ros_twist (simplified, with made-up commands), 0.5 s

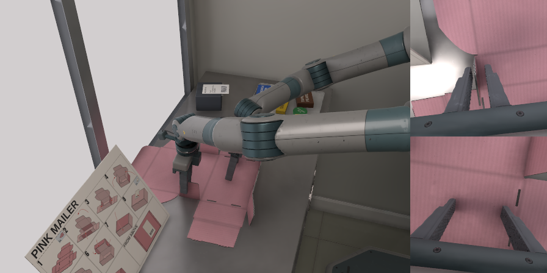R 663 21 17, 20 1 -98, 7 -100 0, 86. L 772 189 48, 10 -2 -100, 7 -100 3, 24. Base. Camera 313 1112 1051, 30 -73 -61, -93 -35 -4

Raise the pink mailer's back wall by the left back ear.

right_twist: {linear: {x: 0.000, y: 0.000, z: 0.000}, angular: {x: 0.00, y: 0.00, z: 0.00}}
right_gripper: {position: 0.086}
left_twist: {linear: {x: 0.000, y: 0.001, z: 0.000}, angular: {x: 0.00, y: 0.01, z: 0.00}}
left_gripper: {position: 0.000}
cmd_vel: {linear: {x: 0.000, y: 0.000}, angular: {z: 0.000}}
